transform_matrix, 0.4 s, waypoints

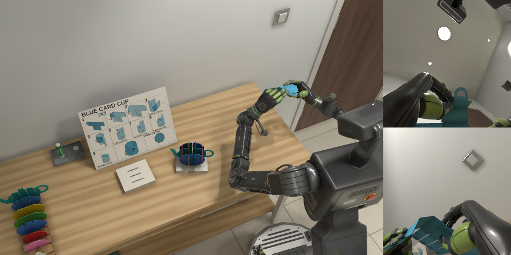R 548 -10 302, 13 99 6, 95 -14 27, 21, tips 15 29 124, 23 65 125, 6 65 125, -10 40 66, -22 39 60. L 496 37 355, 35 -89 29, 47 -10 -87, 0, tips 15 -43 124, 23 -53 125, 6 -53 125, -10 -43 56, -22 -42 51. Base. Camera -552 822 1643, 59 -20 -79, -28 -96 3
right matrix: -0.273 0.953 0.130 0.548 -0.024 -0.142 0.990 -0.010 0.962 0.267 0.062 0.302; gripper: 0.021; thumb: 0.015 0.029 0.124; index: 0.023 0.065 0.125; middle: 0.006 0.065 0.125; ring: -0.010 0.040 0.066; little: -0.022 0.039 0.060
left matrix: -0.808 0.474 0.350 0.496 -0.444 -0.101 -0.890 0.037 -0.386 -0.875 0.292 0.355; gripper: 0.000; thumb: 0.015 -0.043 0.124; index: 0.023 -0.053 0.125; middle: 0.006 -0.053 0.125; ring: -0.010 -0.043 0.056; little: -0.022 -0.042 0.051
base: 0.000 0.000 0.000

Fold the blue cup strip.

right matrix: -0.271 0.953 0.133 0.548 -0.022 -0.144 0.989 -0.009 0.962 0.265 0.060 0.301; gripper: 0.011; thumb: 0.015 0.034 0.124; index: 0.023 0.060 0.125; middle: 0.006 0.060 0.125; ring: -0.010 0.040 0.067; little: -0.021 0.039 0.060
left matrix: -0.808 0.473 0.350 0.496 -0.444 -0.101 -0.890 0.037 -0.386 -0.875 0.292 0.355; thumb: 0.019 -0.077 0.104; index: 0.019 -0.034 0.116; middle: 0.005 -0.035 0.115
